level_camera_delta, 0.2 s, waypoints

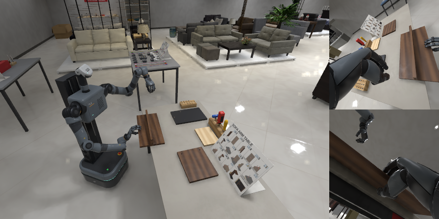R -256 1074 1255, 98 0 18, 0 -100 2, 41, tips 16 18 123, 26 76 125, 6 76 124, -15 76 121. L -163 800 1535, -1 100 0, -70 -1 71, 11, tips 17 -33 124, 25 -60 125, 6 -61 125, -14 -60 121. Base. Camera 1799, -1 56 83, 100 1 0

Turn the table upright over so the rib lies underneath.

R519500504500500500499t500500500i500500500m500499500r500500500 L500500500500500500499t500500500i500500500m500500500r500500500 B500500500
